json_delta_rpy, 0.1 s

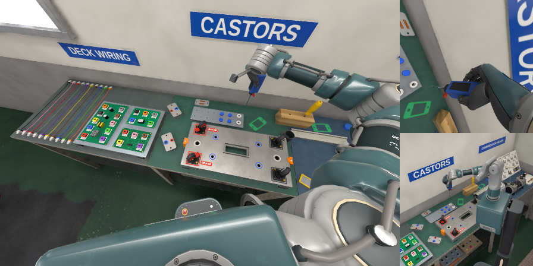R 610 -368 282, -1 -50 -87, 100 1 -2, 35, tips 16 22 124, 22 73 125, 4 72 125, -12 71 122, -27 88 110. Base. Head -10 60. Camera 127 -12 720, 49 -9 -87, -17 -98 0

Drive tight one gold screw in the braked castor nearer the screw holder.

{"arm": {"position": {"x": 3.0, "y": 7.7, "z": -2.3}, "rotation": {"roll": 0.0, "pitch": 0.0, "yaw": 0.6}, "grip": 0.22}}
